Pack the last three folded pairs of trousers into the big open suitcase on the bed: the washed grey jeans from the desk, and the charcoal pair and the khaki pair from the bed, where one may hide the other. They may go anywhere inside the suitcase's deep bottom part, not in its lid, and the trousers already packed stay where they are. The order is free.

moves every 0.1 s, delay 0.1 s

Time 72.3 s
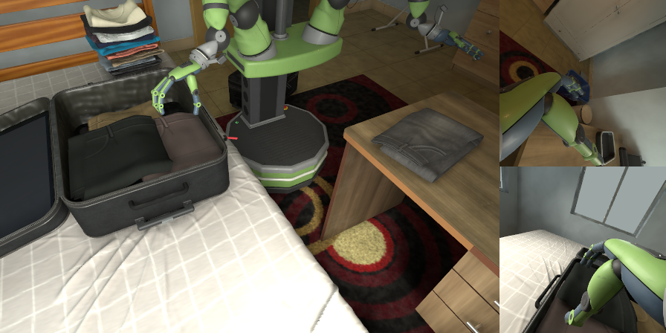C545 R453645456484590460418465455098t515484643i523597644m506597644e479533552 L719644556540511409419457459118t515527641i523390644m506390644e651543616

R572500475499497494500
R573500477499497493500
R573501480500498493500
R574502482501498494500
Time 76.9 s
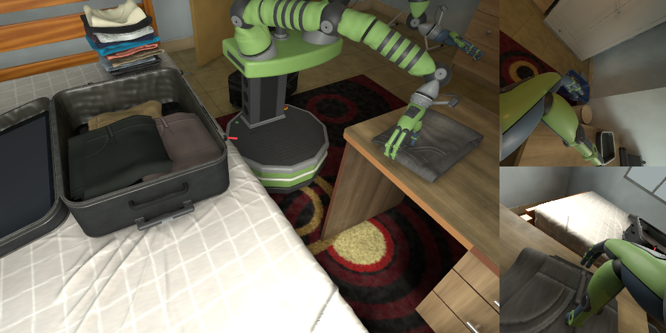C545 R628682454507599492419501442100t515482643i523597644m506597644e570604530 L719644556540511409419457460118t515527641i523390644m506390644e651542616

R473505482502500497500t500502500
R469507479505499493500t500503500
R467510477508499489500t500505501
R465512476511498485500
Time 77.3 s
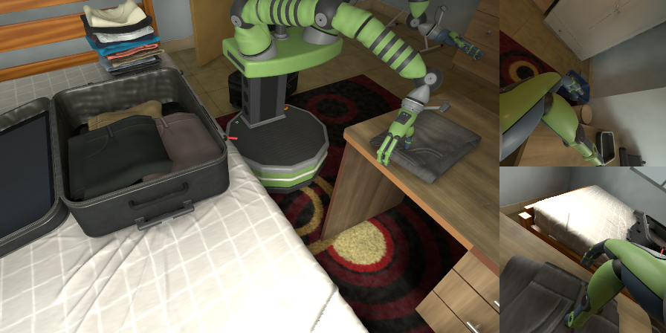C545 R620684448515599498420511441101t515482642i523597644m506597644e561596524 L719645556540511409419457460118t515527641i523390644m506390644e651542616

R466513477512498484500t500506501
R467514478512498483500
R469515479512498483500t500506501
R472515480513498483500
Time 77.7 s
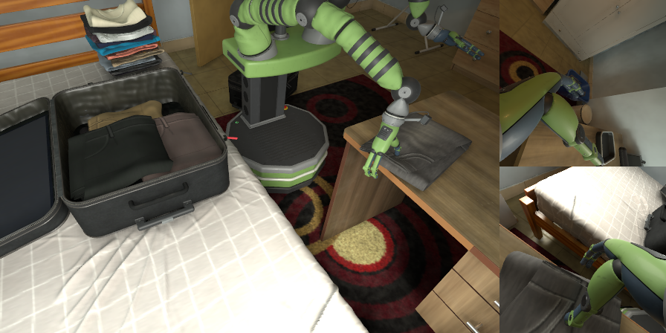C545 R610688441536592514427537443099t516483643i523597644m506597644e544593512 L719645556540511409419457460118t515527641i523390644m506390644e651542616

R476514483513498483500t499506501e454518471
R484509489512498483500e458519475
R491503495510498485500t499502500i500498500m500497500e464518480 Le496498499
R497499499507498490500t499500500i500495500m500495500
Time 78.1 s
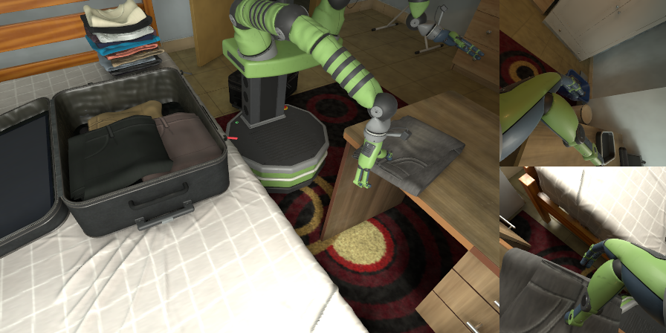C545 R606690437554579528439560449097t515485643i523597644m506597644e529599503 L719644556540511409419457459118t515527641i523390644m506390644e651543616

R499498500503499495500t500499500m500495500
R501497502t500499500i500495500m500495500
R502497503i500495500m500495500
R502497503i500495500m500495500
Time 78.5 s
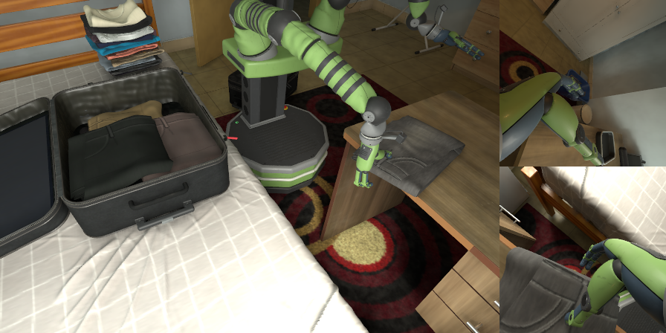C545 R606689437557576531442564450093t515482644i523590644m506590644e527600501 L719644556540511409419457460118t515527641i523390644m506390644e650542615

R502498502i500495500m500495500
R501497502i500495500m500495500
R501498503i500495500m500495500
R502498503i500495500m500495500
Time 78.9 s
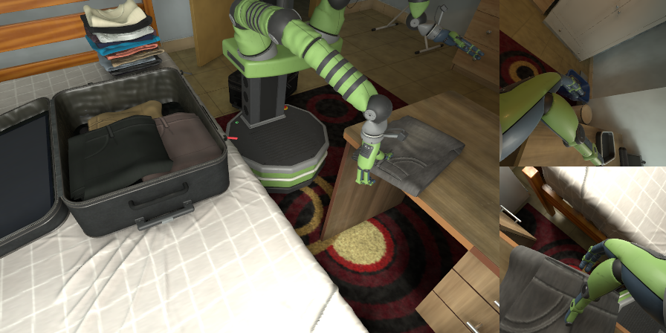C545 R607688438557576531442564450085t515483643i523583644m506583644e527599502 L719644556540511409419457459118t515527641i523390644m506390644e650542615

R502498503i500495500m500495500
R502498503i500495500m500495500
R501498503i500495500m500495500
R502498503i500495500m500495500
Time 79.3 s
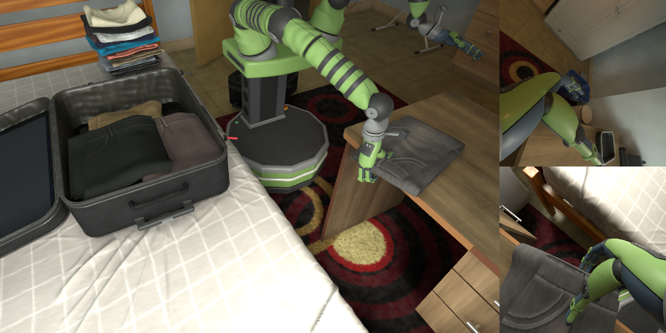C545 R608687439557576531442564450080t515483643i523578644m506578644e527598502 L719644556540511409419457459118t515527641i523390644m506390644e650542615

R502497503i500495500m500495500
R502497503i500495500m500495500
R502497503i500495500m500494500
Ri500495500m500494500
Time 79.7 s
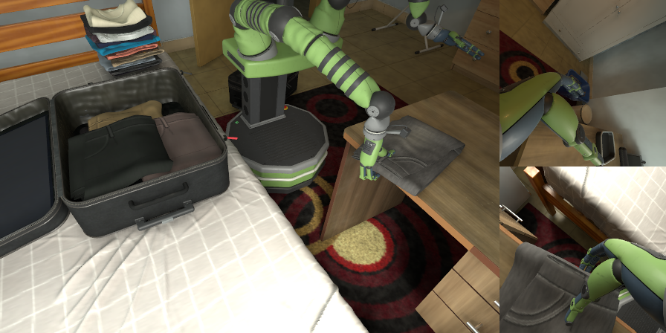C545 R609686440557576531442564450074t515483643i523572644m506572644e527598502 L719644556540511409419457459118t515527641i523390644m506390644e650542615

R501498502i500494500m500494500
R501498502i500494500m500494500
R502497503i500494500m500494500
R502497503i500494499m500494499
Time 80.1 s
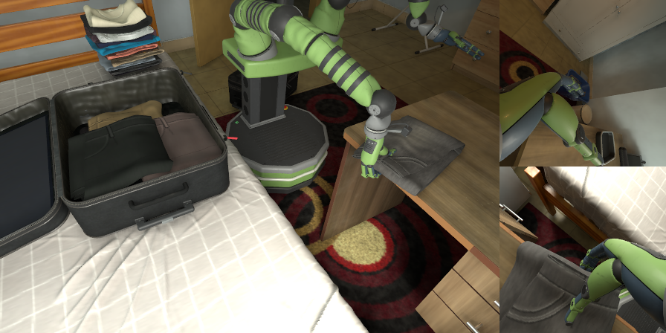C545 R610685440557576531442564450067t515483643i523566644m506564644e528597502 L719644556540511409419457459118t515527641i523390644m506390644e650542615

R502497503i500494499m500494499
R501498503i500494500m500494500
R501498503i500495500m500495500
R501498502i500495500m500495500
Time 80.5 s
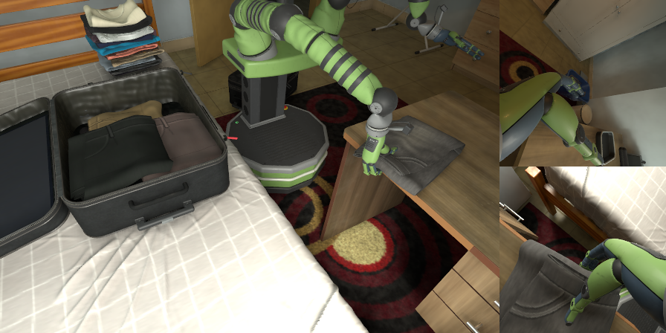C545 R610684441557576531442564450061t515483643i523560644m506558644e528596503 L719644556540511409419457459118t515527641i523390644m506390644e650542615

R502498502i500494500m500494500
Ri500494500m500494500
Ri500494499m500494499
Ri500493499m500494499
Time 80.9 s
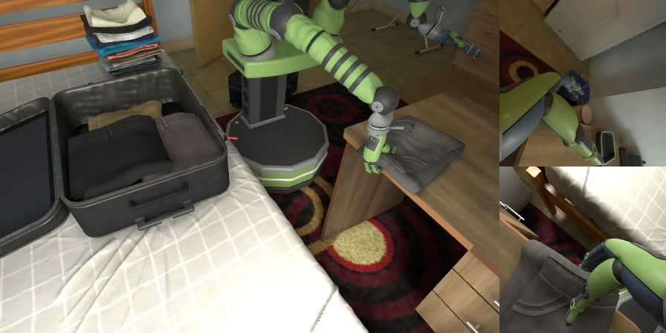C545 R611684441557576531442564450055t515483643i523554644m506552644e528596503 L719644556540511409419457459118t515527641i523390644m506390644e650542615

R499500501i500494499m500494499
Ri500494500m500495500
Ri500494500m500495500
Ri499494500m500495500
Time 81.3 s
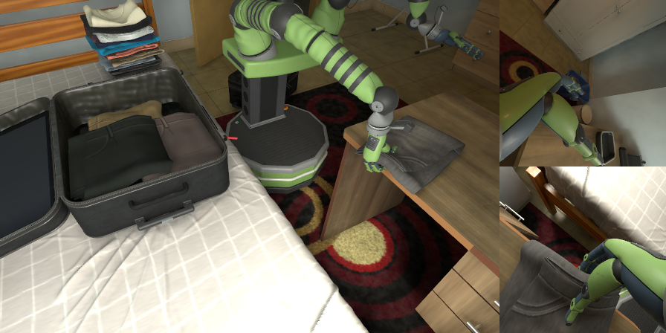C545 R611684441557576531442564450049t515483643i524548644m506546644e528596503 L719644556540511409419457459118t515527641i523390644m506390644e650542615

R500498501i499493499m500494499
R502489503497500502500t500506503i499496498m500498498
R504476505494499504500t500521505i497490495m500495497
R507461507489499506500t500532505i495485491m499492495
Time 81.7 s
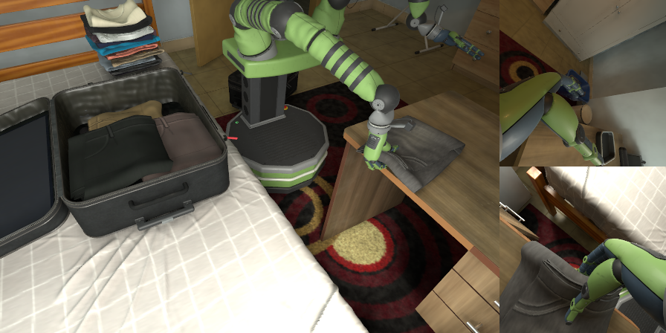C545 R611680442555578529440561448038t515490645i523543643m506542643e529593504 L719644556540511409419457459118t515527641i523390644m506390644e650542615

R509450509486498508500t501532504i495484491m499492495
R510443510484498509500e515454528
R510441510484498510500m500493496
R509442509485499509500i494487493
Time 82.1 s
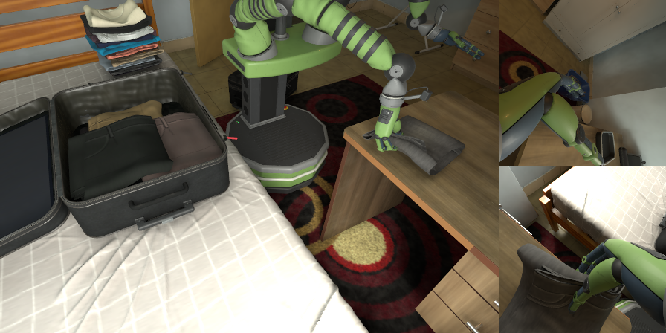C545 R615662444546588514436544437026t513500647i524540642m506541642e533577513 L719645556540511409419457459118t515527641i523390644m506390644e650542615

R508446509486499509500i494488493
R506456507488499507500t503522502
R505468506491499505500t503522502i493488494
R502482503i494487493
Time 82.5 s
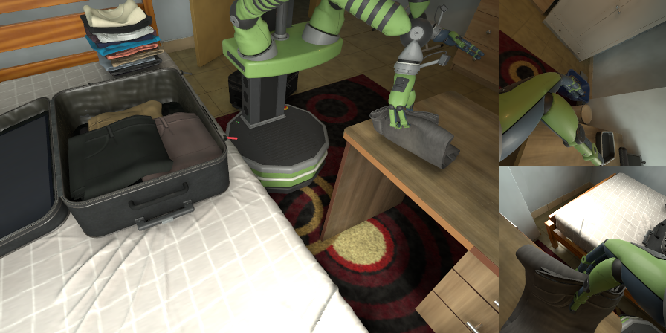C545 R617645446536593500434526430025t512500647i526540642m506541642e537568521 L719644556540511409419457460118t515527641i523390644m506390644e650542615

hold
hold
hold
hold
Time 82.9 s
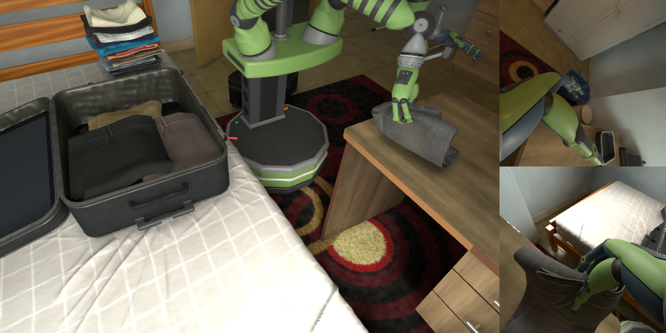C545 R618644446536593500433525430026t512500646i526540642m506541642e538568522 L719645556540511409419457459118t515527641i523390644m506390644e650542615

hold
hold
hold
R499499501
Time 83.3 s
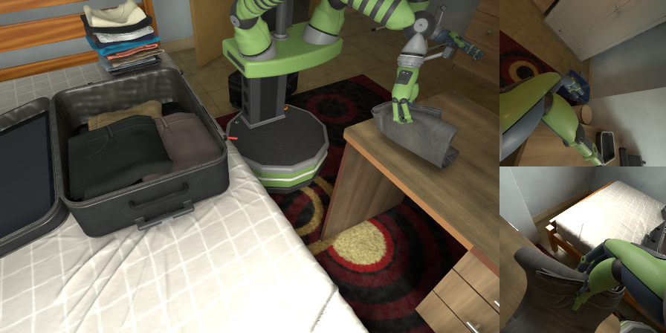C545 R618644446536593500433525430026t512500646i526540642m506541642e538568522 L719645556540511409419457459118t515527641i523390644m506390644e650542615

hold
hold
hold
hold
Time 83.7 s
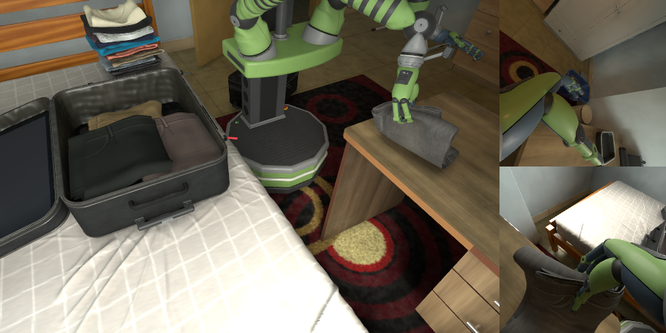C545 R618644447536593500433525430026t512500646i526540642m506541642e538568522 L719645556540511409419457460118t515527641i523390644m506390644e650542615

hold
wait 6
R494488502498501499500
R489474504495502499500
R481455507492503499500
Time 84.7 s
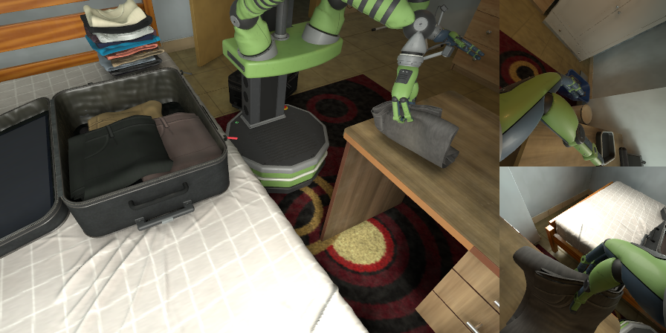C545 R616640447536593497433524430026t512500646i526540642m506541642e536565523 L719645556540511409419457460118t515527641i523390644m506390644e650542615

R476444510490504499500e478461524
R470434511489504499500e473457529
R466431513488505499500e470457531
R457434515488505500500e463459532
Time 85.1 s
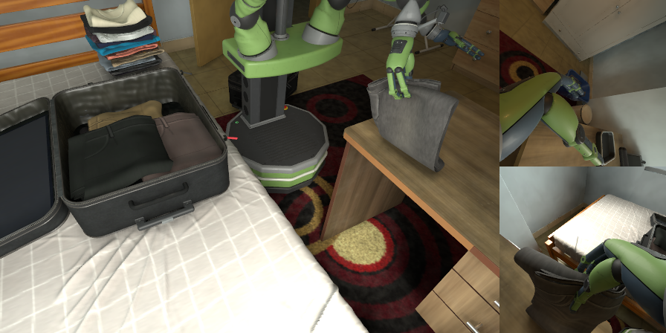C545 R607618450536592483429515431025t512500646i526540642m506541642e526549533 L719644556540511409419457460118t515527641i523390644m506390644e650542615

R449442517489505501500e458462533
R438454519490505503500
R432465522492505504500
R427478523493504505500
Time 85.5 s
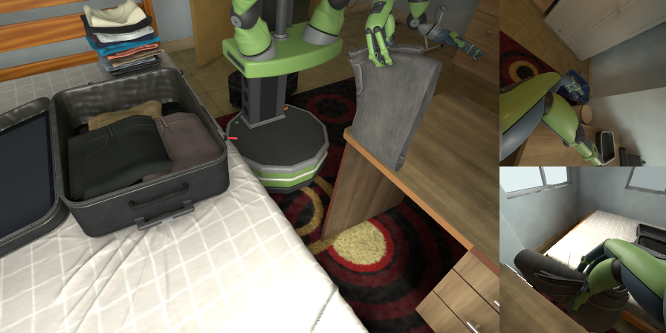C545 R586600455532589468425503434025t512500646i526540642m506541642e509536546 L719644556540511409419457460118t515527641i523390644m506390644e650543615

R425487523494504505500
R424492523495504506500
R424494523496505506500
R424494524496505506500
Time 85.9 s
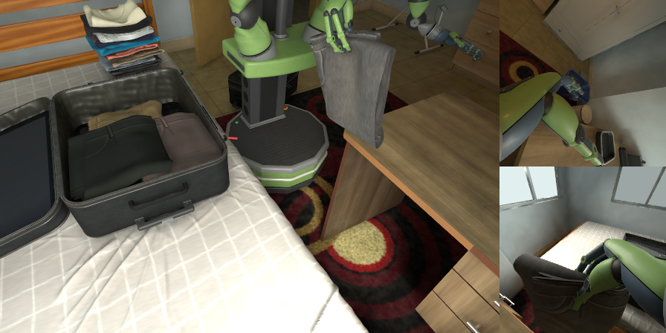C545 R558596463523589461422493438025t511501646i526540642m506541642e489529558 L719644556540511409419457460118t515527641i523390644m506390644e650543615

R424494524496504506500
R423494524496504507500
R424495523497504507500
R424496523498505507500
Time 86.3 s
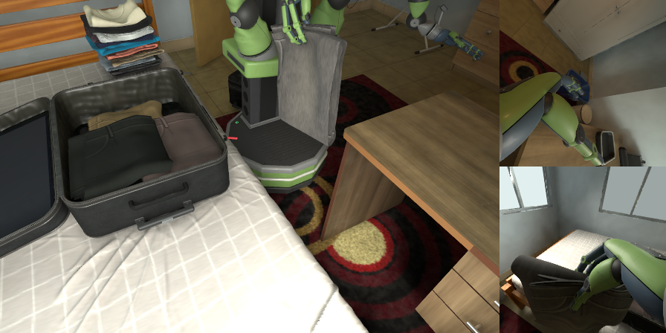C545 R529594471514588455420483443025t511501646i526540642m506541642e470528571 L719644556540511409419457460118t515527641i523390644m506390644e650543615

R425496523498505507500
R424497523499505508500
R425497523499504508500
R425497523499504508500
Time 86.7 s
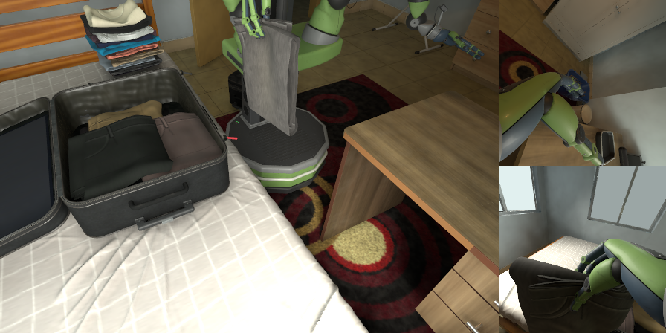C545 R501593479503588453419474447025t510501646i526540642m506541642e455531587 L719644556540511409419457460118t515527641i523390644m506390644e650543615

R425498523500505508500
R425498523501505508500e469517543
R425499522501505509500e473519542
R425499522501504509500e476520543
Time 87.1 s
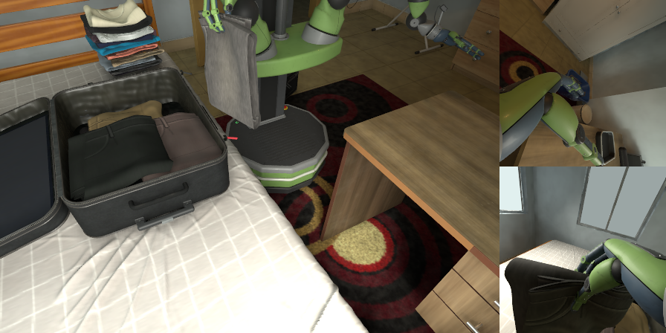C545 R473593487491588454419466452024t510501646i526540642m506541642e443538603 L719644556540511409419457460118t515527641i523390644m506390644e650542615

R425500522502505509500e482521543
R425499523502505508500e486520543
R425500523502505508500e489520541
R425500523502504508500e492519540
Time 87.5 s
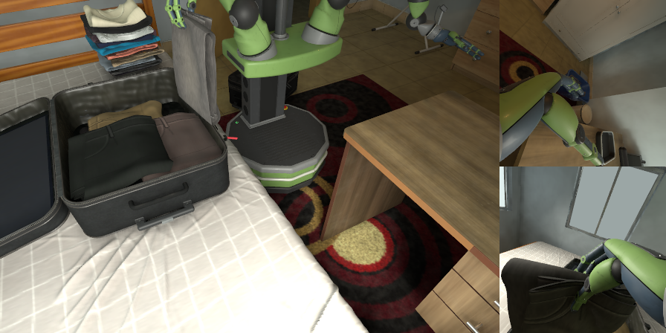C545 R444593495479588457421459455024t510501646i526540642m506541642e437545619 L719644556540511409419457460118t515527641i523390644m506390644e650543615

R425500522502504508500e495519536
R425500522502504507500e497518533
R425500522502504507500e498516529
R425501522502504506500e499514525
